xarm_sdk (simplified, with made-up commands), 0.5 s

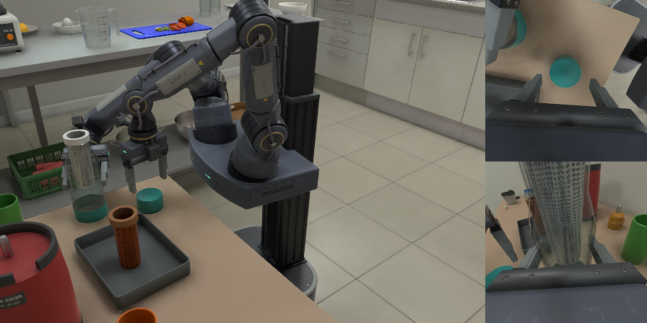R 555 182 105, 23 95 -21, 97 -24 0, 79. L 405 203 81, 0 0 -100, -94 -34 0, 85. Base. Camera 629 1156 659, -41 -78 -48, -89 46 1
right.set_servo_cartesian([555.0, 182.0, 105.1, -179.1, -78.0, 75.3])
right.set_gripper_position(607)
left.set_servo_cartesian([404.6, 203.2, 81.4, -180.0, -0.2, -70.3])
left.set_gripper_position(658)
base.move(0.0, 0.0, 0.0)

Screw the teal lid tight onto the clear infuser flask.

right.set_servo_cartesian([555.1, 182.0, 105.3, -179.1, -78.1, 75.3])
right.set_gripper_position(532)
left.set_servo_cartesian([405.9, 202.8, 36.0, -180.0, -0.2, -70.3])
base.move(0.0, -0.1, 0.0)
